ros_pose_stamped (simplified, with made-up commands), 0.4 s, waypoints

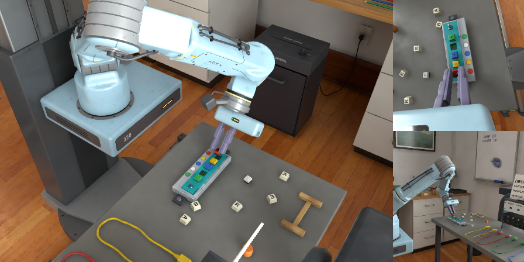R 484 -51 874, 0 -67 -74, -100 0 0, 11. Camera 820 -597 1529, -42 59 -69, 81 58 0
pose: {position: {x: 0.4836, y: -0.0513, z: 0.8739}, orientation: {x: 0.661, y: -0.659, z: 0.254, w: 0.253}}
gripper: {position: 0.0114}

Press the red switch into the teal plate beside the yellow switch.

pose: {position: {x: 0.4840, y: -0.0514, z: 0.8675}, orientation: {x: 0.661, y: -0.659, z: 0.253, w: 0.253}}
gripper: {position: 0.0064}
